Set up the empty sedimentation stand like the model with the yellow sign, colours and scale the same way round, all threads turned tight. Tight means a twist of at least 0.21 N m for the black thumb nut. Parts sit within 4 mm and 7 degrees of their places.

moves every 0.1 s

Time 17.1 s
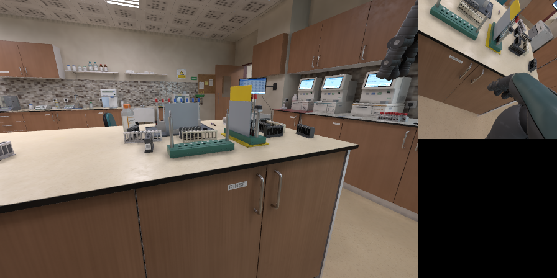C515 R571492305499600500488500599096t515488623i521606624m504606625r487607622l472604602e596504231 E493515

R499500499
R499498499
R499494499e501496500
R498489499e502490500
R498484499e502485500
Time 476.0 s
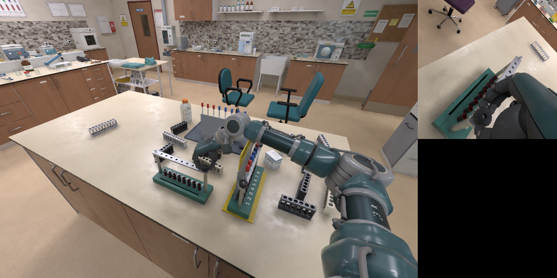C536 R495618367500600500402500521022t515527624i524564626m506564625r490541566l478539559e585576315 E471535

Rt500502499i499497499m500499499
R499500498500501500500t501508498i499495499m500497499r500500497l501500498
R500499498500502500500m500497498
R500499498501508500500r500500497l501501497
R500499499501516500500t501509498i499494498m500496498r500500497l501500497
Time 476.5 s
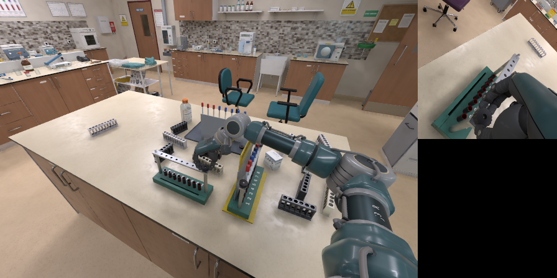C536 R495618367500600500404500528021t515527624i524564626m506562625r490541563l479539557e586576314 E471535

R500499498500527500500m500496499r500500497
R500500498500537499500r500500497l500500498
R500500498500543500500
R501500498500547500500t502510498i499493499m500496499r500500497l500500498
R501500498500549500500t503512497i499492498m500495498l500501498
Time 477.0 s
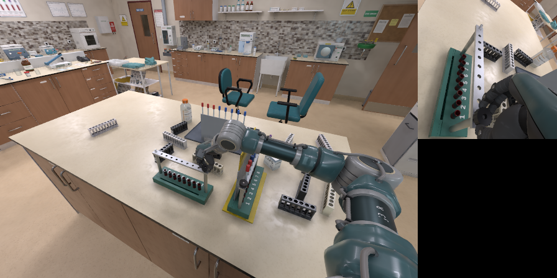C536 R496618367500600500442500581020t514528624i524564625m506562625r490541560l479540554e587575314 E471535

R500500498500551500500r500501497l500501498
R500501498499552500500
R500501497499553500500l500501499
R500500497499547499500r499501499l500501499e461511518
R500500497500527498500
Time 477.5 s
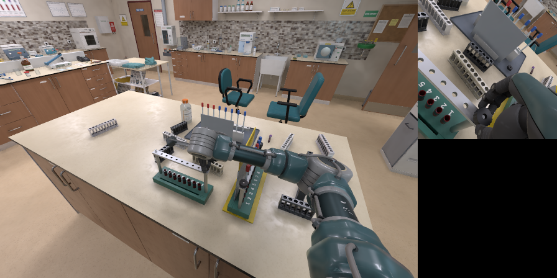C536 R496618367499600501529500596020t514528624i524563626m506562625r490542557l478541552e570583323 E471535

R500500497500509498500
hold
R500500497499500500500t503509498i498494498m500497499r500501499
hold
Rt502510498i498492498m500496499
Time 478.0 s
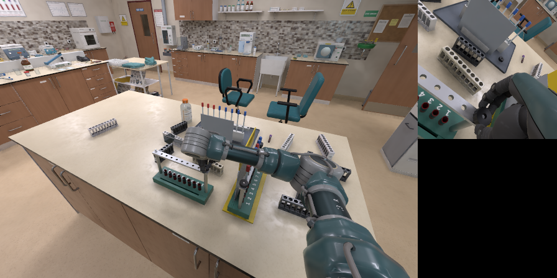C536 R496618366499600501537500593020t515528624i524564626m506562625r490543556l478542551e568583323 E471535

Rt501507498i499495498m500497499
R499500498t500502500i500499500m500499500
R499500498500497500500t500499500i500501500m500501500
R499500499500492500500t500498500i500501500m500502500
R500500499500484500500t500498500i500502500m500502500
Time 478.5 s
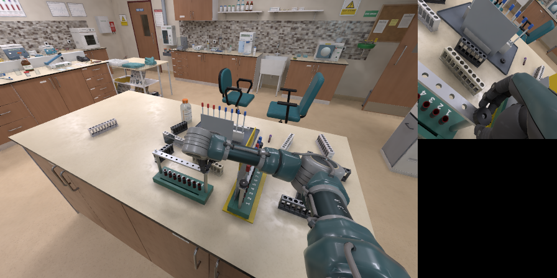C536 R496618367500600500532500595023t515526624i524565626m506563625r490543556l478542551e569583323 E471535

R499500498500468500500t500497500i500502500m500503500
R499499498500454500500t500493500i500508500m500509500r500499502l500499501
R500498498500448500500t500493500i500509500m500511500r500497504l501497503
R500498499501448501500t500496500m500508500r500498506l501498505
R499499499501451501500r500499504e524483486
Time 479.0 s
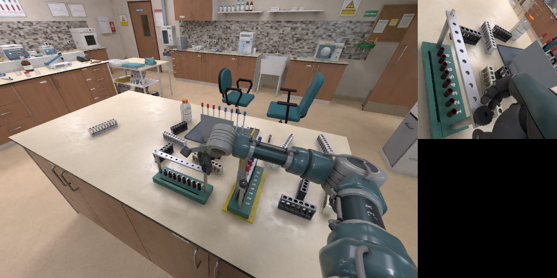C536 R496618366501600499455501590040t515519624i524574626m506574625r490540560l479539554e585577315 E471535

R499498500501453501500l500500502
R498498500500455501500r500500502l500500502
R498499500500456501500r500500502
R498498500500466501500r500500502
R498498499500483501500r500500502l501500502
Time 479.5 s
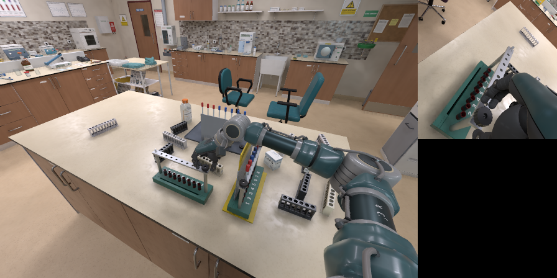C536 R496618367500600500405500533041t515519624i524575626m506575625r490540563l478539557e586574314 E471535

R499498498500495501500r500500502
R500499498r500500502
Rl500500501
Rt500505500i499493499m500495500
R499500498500501500500t500511500i499487499m500489500
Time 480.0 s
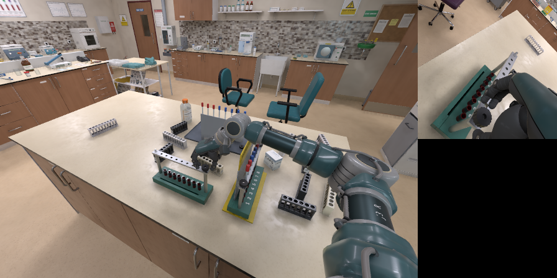C536 R496618367499600500404499528039t515520624i524574626m506574625r490540566l479539559e586575315 E471535

Rt500511500i500487500m500489500
R500499498500501499500i500493500
R500499498500502499500t500502499i500502500m500502500
Rt501506498i499500499m500501499r500500497l500501498
Rt501510497i499498498m500499498l501500497
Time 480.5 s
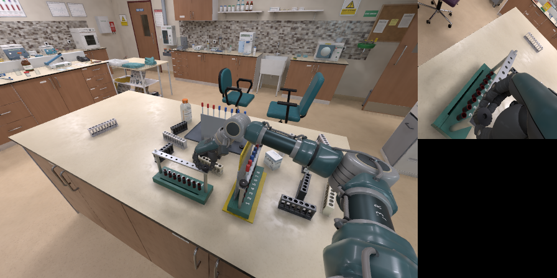C536 R496618367500600500405500531024t515527624i524566625m506566625r490540565l479539559e586575315 E471535

R499499499501501501500t501509497i499496498r500500497
R498499499501506501500t501511497i499493498m500495498r500500497l501501498
R498499499500514500500m500495499r500500497l501501498
R499499499500524499500l500500498
R499499499500534500500m500497500r500500497l500500498
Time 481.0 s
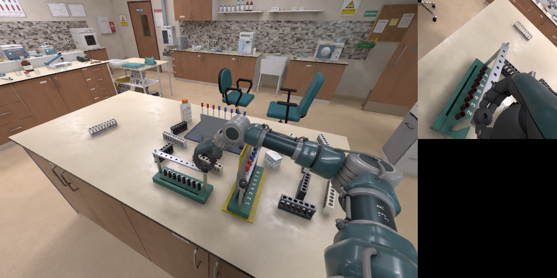C536 R495618367500600500413500549021t514528624i523564625m507563624r490540561l479540555e587574314 E471535

R500499499500542500500l500500498
R500500498500547500500r500501497l500501498
R500500498500550500500
R500500498500552500500
R500500498500553499500t503511498r500501499l500501498
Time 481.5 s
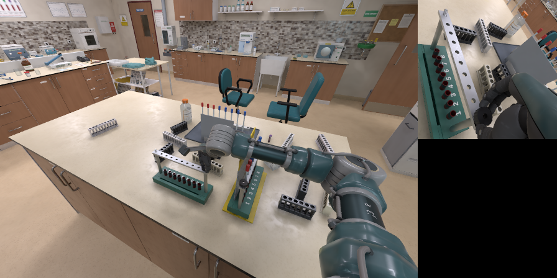C536 R496618367499600500480500598021t514528624i524564625m507563624r490541557l479541553e581578318 E471535

R500500498500553499500
R500500498499549499500
R500500498499531499500t504511497r499501499e472506511
R500500498500512499500
hold
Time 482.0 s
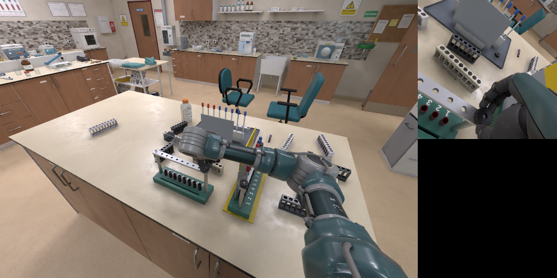C536 R496618367499600501544500590021t514528624i523564625m507563624r490542556l478541551e566583325 E471535

hold
Rt502507498i499497499m500499499
R500500499499498499500t500502500i500499500m500499500
R500500498500494500500t499500500i500501500m500501500
R500500498500487500500t500499500i500501500m500502500
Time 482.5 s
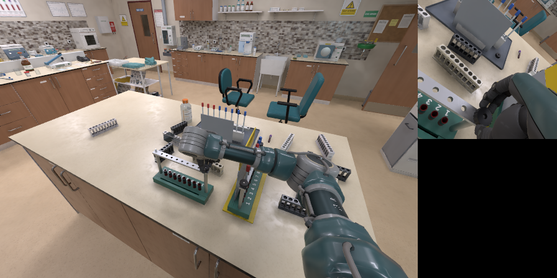C536 R496618367500600500541500591022t515527624i524565625m506563624r489542556l478542551e567583324 E471535

R499500498500473500500t500499500i500502500m500503500
R499500497500460500500t500498500i500502500m500503500
R500499497501454500500t500494500i500506500m500507500r500499501l500499501
R500498498501453500500t500493500i500507500m500508501r501497503
R499498499500453500500m500507501r500498506l500499504e530485483
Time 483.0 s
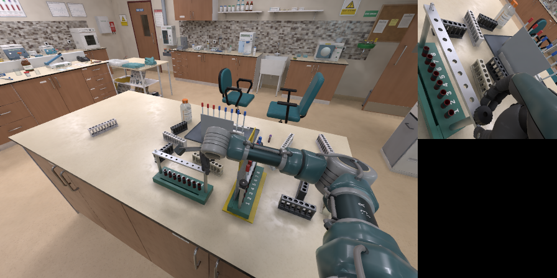C536 R496618366501600500474500597034t515522624i524571625m507571624r490541557l478541551e582578317 E471535

R498498499500453501500i500504501r500499505l501499503
R499498500500454501500l501499506
R499498500500455501500r500500502
R498498500500455501500r500500502l500499504
R497498500500457502500r500500502l500500502
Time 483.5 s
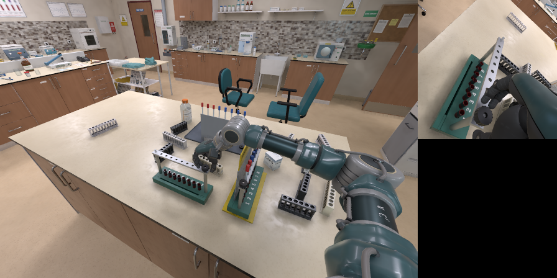C536 R496618367501600500411501545041t515519624i524575626m506574625r490540563l478539558e587575314 E471535

R497499499500470502500r500500502
R498499498501487501500r500500502l501500501
hold
hold
hold
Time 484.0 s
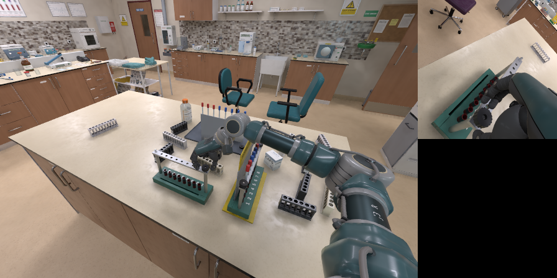C536 R495618367500600501402499520041t515519624i524575626m506574625r490540566l479539560e585576315 E471535

hold
R499500499
R500500500
hold
hold
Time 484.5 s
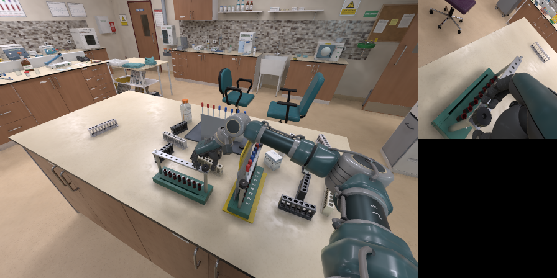C536 R496618367500600500402500520041t515519624i524575626m506574625r490540566l479539560e585576315 E471535

hold
Rt500504500i500494499m500496500
R499500498500501500500t500510500i500489499m500490500
R499500497500502500500t500512500i500487500m500488500
Rt500511500i500490500m500490500
R499499498500501500500t500498500i500496500
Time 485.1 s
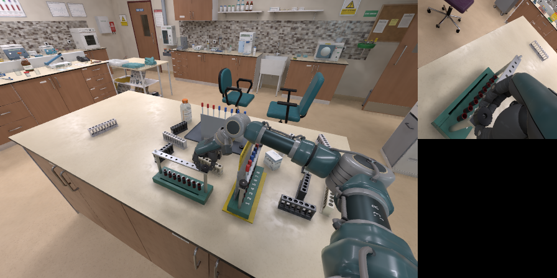C536 R495618367500600500402499522022t514527625i524564626m507563626r490540566l479539560e585576315 E471535

Rt501503499i500499499m500499499
R499500498500501500500t502509497i499497498m500498498r500501498l500500498
R500499498500503500500t502515496i499496498m499497498r500500497
R500499498500510500500l501500497
R499499498500518500500i499494499m500495498r500500497l501501497
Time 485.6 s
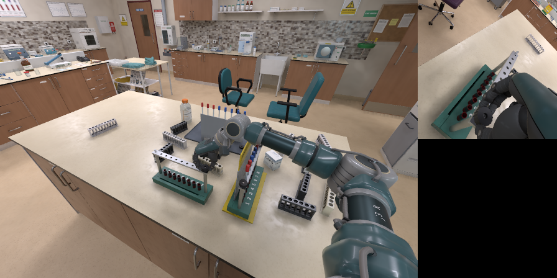C536 R495619367500600500405500532021t514527624i524564625m506563625r490540563l479539557e586576314 E471535

R499499498500529500500m500495498r500500497
R500499499500539499500l500500498
R500499499500544499500i499494498r500500497l500500498
R500499499500547500500
R500500499500549500500r500501497l500501498
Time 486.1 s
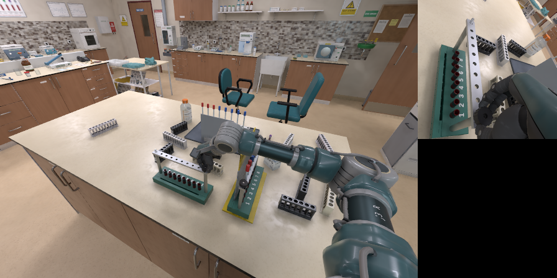C536 R496619367500600499452500588021t514527624i524563625m506563625r490540559l479540554e586576314 E471535

R500500498500551500500
R500500498500553500500
R500500498500553499500r500501499l500501498
R500499498500544499500e463510517
R500499498500523499500
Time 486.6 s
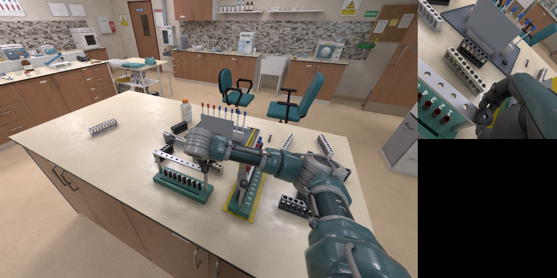C536 R496618367499600501535500594021t513527624i524563625m506563625r490542557l478541551e570583323 E471535

R500499498499507499500t504513497r500501499
R501499499499501499500
R500500499
Rt502507498i499497499m500498499
R500500499500499500500t500501500i500499500m501500500
R500499499500496500500t499499500i500501500m500501500
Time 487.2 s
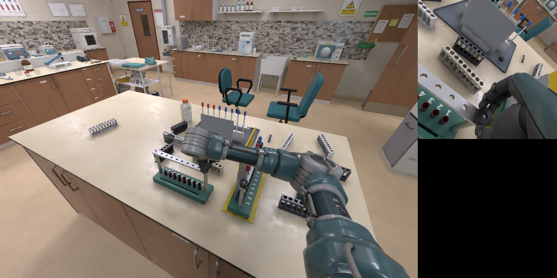C536 R496618367500600500536500593022t514526624i524563625m506563625r490542556l478541551e568583324 E471535

R500499498500492500500t500499500i500502500m500502500
R499500498500481500500t500499500i500503500m499503500
R499500497500464500500t500498500i500503500m500503500
R500499497500452500500t500493500i500509500m500509500r500499502l500499502
R500498497500448500500t501494500m500509500r500498506l501498505
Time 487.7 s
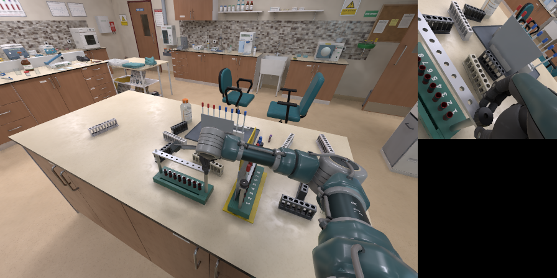C536 R496619367500600499489501599030t514523624i524568625m506567625r490542556l478541551e579579318 E471535

R499498498501448500500t501496500i500507500l500499504e531483482
R499499499501451501500
R499499500500453501500r500500502l500500502
R498499500500455501500r500500502e504495498
R497498500500456502500
